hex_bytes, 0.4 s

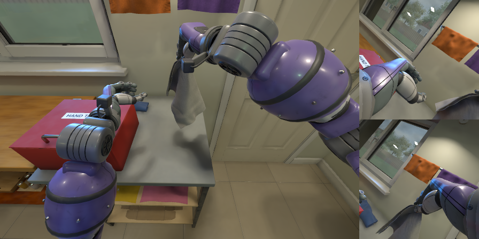R 6 132 417, -25 74 62, -27 -67 69, 0, tips 14 39 126, 21 52 126, 4 51 126, -12 47 122. L -132 220 378, 60 24 77, 76 15 -64, 35, tips 15 -22 124, 21 -71 125, 4 -72 125, -13 -73 122. Base. Head 0 42. Camera 1344, 0 67 74, 100 0 0

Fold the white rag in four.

800800800800800800FFF80080080080080080080080080080080080082E98D928A378137A0AD37FF7B97F58008107FC8008147FF801810803800800800800800
